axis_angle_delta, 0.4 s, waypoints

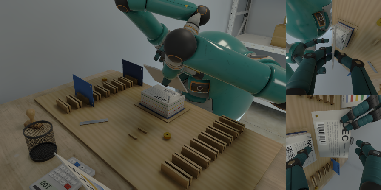R 373 22 219, 73 1 -68, 68 0 73, 116, tips 0 -67 145, 12 66 147, -12 66 147. L 427 84 225, -58 -51 -64, 74 1 -68, 0, tips 0 8 145, 12 -7 146, -12 -8 146. Base. Camera 963 488 512, -62 -62 -48, -71 70 2

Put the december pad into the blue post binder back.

right position: 1.4 0.7 -1.5; rotation: 0.31 -0.95 0.08 5.3; gripper: 11.6; thumb: 0.0 0.0 0.0; index: 0.0 0.0 0.0; middle: 0.0 0.0 0.0
left position: 0.0 0.0 0.0; rotation: -0.84 -0.46 -0.27 0.1; thumb: 0.0 -2.4 -1.3; index: 0.0 1.8 -1.0; middle: 0.0 1.8 -0.9
base: 0.0 0.0 0.0
